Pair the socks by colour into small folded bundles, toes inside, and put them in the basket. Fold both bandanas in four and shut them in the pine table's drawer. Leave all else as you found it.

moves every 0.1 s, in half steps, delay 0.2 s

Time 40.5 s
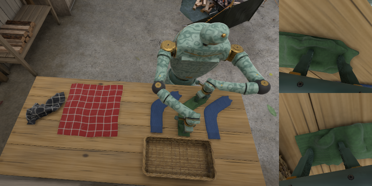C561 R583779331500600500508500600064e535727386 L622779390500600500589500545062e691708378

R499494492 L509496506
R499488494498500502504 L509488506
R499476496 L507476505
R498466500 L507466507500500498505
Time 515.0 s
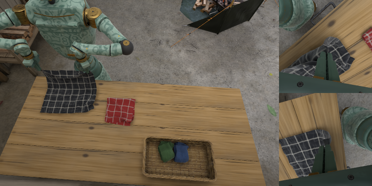C561 R322733424499600495505505600002e252667437 L409734420499600495558497419002e482682430

hold
R499498476502500500500 L502500477502500500500
R501498451504500499500 L504500455
R503500438506500499500 L504502444504500499500
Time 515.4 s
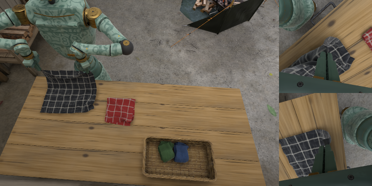C561 R322733424499600495505505600002e252667437 L409734420499600495558497419002e482682430

R503500440 L504504444504500499500
R502498445504500499500 L502504447504500501500e488514492
R502498447504500499500 L503506451504500501500
R502504445504500499500 L505510450504502499500
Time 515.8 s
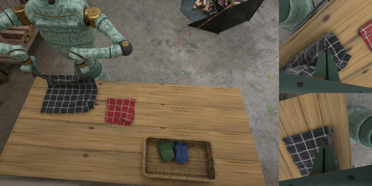C561 R323734412500600498505502600002e254668435 L410734409500600498558499418002e480682428

R502510445 L505514450
R500516447502500502500 L503518453502500500500
R500522449502500502500 L502524455502500502500
R501528451504500499500 L504530456502502502500
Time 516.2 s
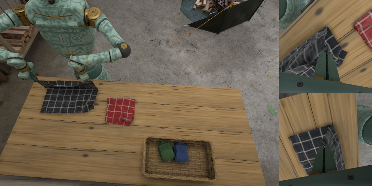C561 R323735399500600501505498600002e260670430 L411737397500600502557501418002e476686426

R503532451 L504532456502502500500
R501534453502500500500 L504532458504500499500
R502536455502500500500 L503534461502500500500
R502538457502500500500 L503536463502502500500
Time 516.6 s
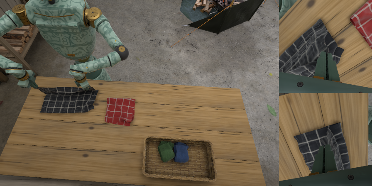C561 R323740390500600504505496600002e264673427 L412743389500600504557504418002e473689424

R502540459 L503538465
R502544457500500500500 L503540465
R502548459 L504544467
R501548461500500500500 L504544467500502500500
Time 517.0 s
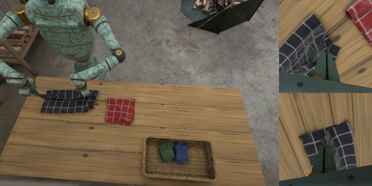C561 R324748380500600506505494600002e270679424 L412751380500600506556505417002e469693422

R501548463 L505544471
R502546469500500500500 L501542475
R501542473 L502538477500500500500
R502538477 L501532482
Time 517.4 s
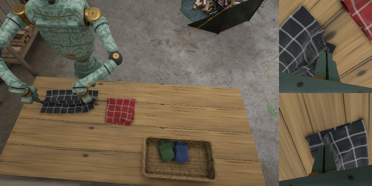C561 R324760371501600507505493600002e280688421 L413761373501600507555506417002e462699421

R501534482 L501530484
R501530484 L501530485
R501528485 L500528488
R502526487 L500526490
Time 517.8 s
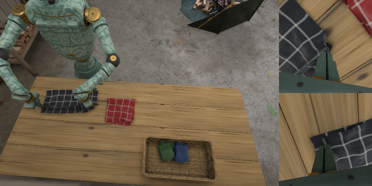C561 R324767367501600507505493600002e285692420 L414768369501600507555506417002e459702420

R500524490 L500522490
R500522492 L500520492
R501520496 L501518494
L500510498
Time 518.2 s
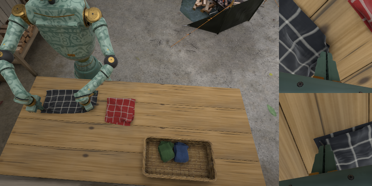C561 R324774363500600507505493600002e291696419 L414774366501600507555506417002e454705420

R500504500
hold
L500500502
hold
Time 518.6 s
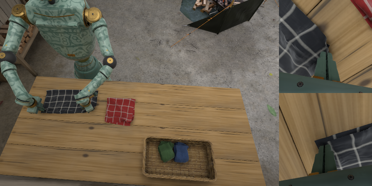C561 R325776363501600507505493600002e292697419 L414776365501600507555506417002e453706420

hold
R496502503498500500500 L500502500498500500500
R497508505496500501500 L500506500496500501500
R497510505496500501500 L500508500496500501500
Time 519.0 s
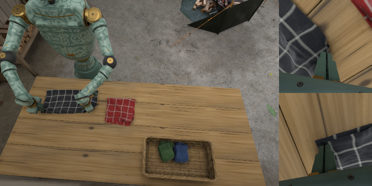C561 R325776363500600507505493600002e292697420 L414776366501600507555505417002e454706420

R498506502496500499510 L502506500496500501510
R498504500496500499506 L502502500496500501506
L502500498
R500498498498500500506 L504500497500500500505
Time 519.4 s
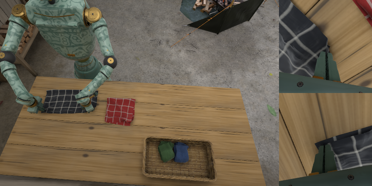C561 R324778363500600504505496600009e290698420 L414778365500600504555504417012e454707421

R499498496498500500512 L503500495500500500512
R499498494498500500500 L503498495
R499500494498500500505 L503498493500500500506
R499500494496500501500 L505498493
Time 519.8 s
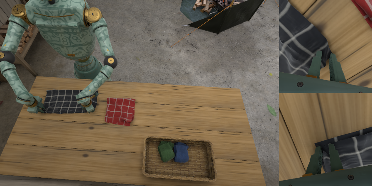C561 R324778363500600502505498600017e289698420 L414778364500600504555503417017e454707421

R499498494 L505498493
R499498492496500501500 L506498491
R500498488496500501500 L508500488500500500503
R499498486496500501500 L510500488
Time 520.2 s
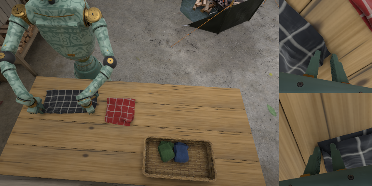C561 R323778361500600500505500600022e290698420 L415778363500600504555503417023e453706420

R499498484494500499503 L508498488
R499498486494500499503 L508496488
R498498488 L508496488
R499494494496500501500 L506494491
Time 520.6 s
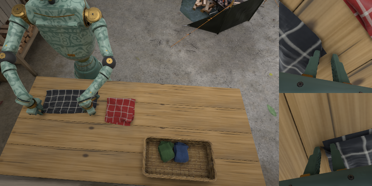C561 R323778358500600497505503600025e291698420 L417778360500600504555503417026e452706419

R502488498496500501503 L505490493500500500503
R500482498496500501500e489482498 L503482495
R500476500498502500500 L504476497498502500500
R499472504500512500500 L502472500498510500500
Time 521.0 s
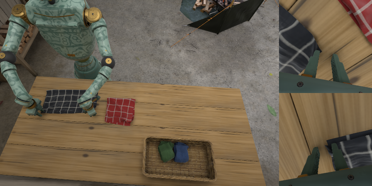C561 R323777357500600494505506600028e291698420 L418777358500600504555503417029e451705419

R498468511502524498503 L496470503498520500500
R497464519502530498500 L491466506498524500500
R497460527502530498500 L488462512498526500503
R496454533502528498500 L483456516498526500500
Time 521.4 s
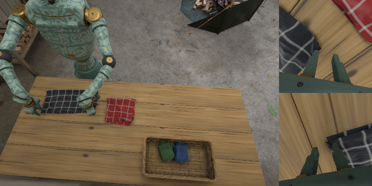C561 R323771357500600494514506599031e288693419 L418772358500600503549503413029e453703418

R496450542504530499503 L479452518498526500500
R495446548504530499500 L475448521498524500500
R495446548504528497500 L476450523498522500500
R496464533502518498500 L485464515498516500500
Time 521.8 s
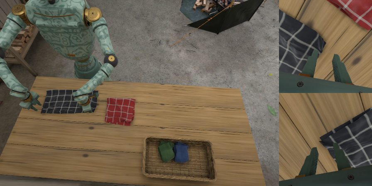C561 R322762364500600495535505594034e279687421 L415763360500600501532501405032e457700419

R499486515502506500500 L493486507
hold
hold
R501502514500512500500 L498500500500514500500
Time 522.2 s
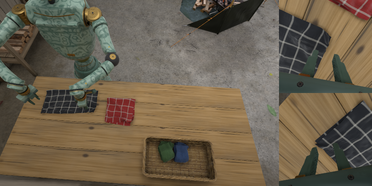C561 R321755371500600496547504588034e272682423 L412756364500600500521500402032e459698419

R499504529500526500500 L496500501500530500500
R499506535502532498500 L496502503500536500500
R499506535502532498500 L496502503500538500500
R499506535502532500500 L496502501500538500500
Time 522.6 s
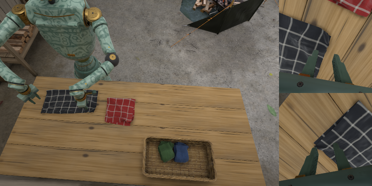C561 R322756373499600497554503584034e271682423 L411756363500600500511500401032e458698418

R498504533500532500500e485488507 L496500501500536500500
R498504533500532500500e487488507 L496500501500536500500
R500506535502530500500e487492507 L496502503500536500500
R499506535502530500500 L496502503498536498500
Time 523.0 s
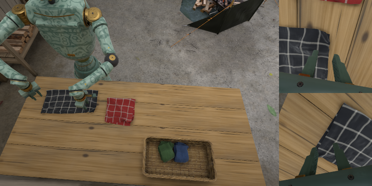C561 R321757380499600497573502569034e268680425 L410757364500600501483500401032e457699419

R499506535502532498500 L496502503498536498500
R499506535502532498500 L496500501500538500500
R499506535502532500500 L496502501500538500500
R500506535502530500500 L496502501500536500500
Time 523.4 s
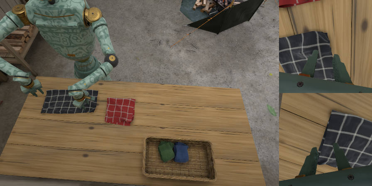C561 R321758388500600498588501547034e264679427 L410757364500600500455500411032e456701419

R500506535500532500500 L496502503500536500500
R499506535500532500500 L494502503500536500500
R499506535502532500497 L496500503500536500500
R500506533502530498497 L496500501500536500500
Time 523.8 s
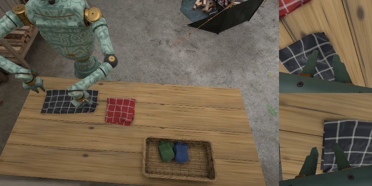C561 R321760395499600499597501526034e262678429 L409758364500600500432500426032e456702419

R500504531500530498500 L496502501500534500500
R500502520500518500500 L498502500500522500500
R500500508
R500500502502500500500
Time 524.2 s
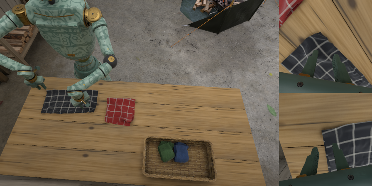C561 R321761401500600499600500506031e260678430 L408758364500600501418500443032e455702419

hold
R500498502500500500500
hold
L500498502
